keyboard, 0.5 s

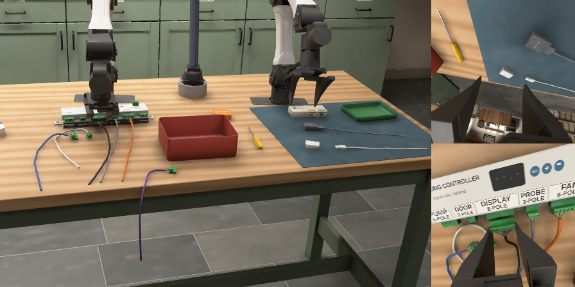R -299 727 1636, -3 100 6, 96 1 29, 40. L 307 655 1691, 0 86 -52, 99 9 15, 75. Camera 762, 3 43 90, 100 -6 0

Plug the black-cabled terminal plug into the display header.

R> a1 f1 w5 x10
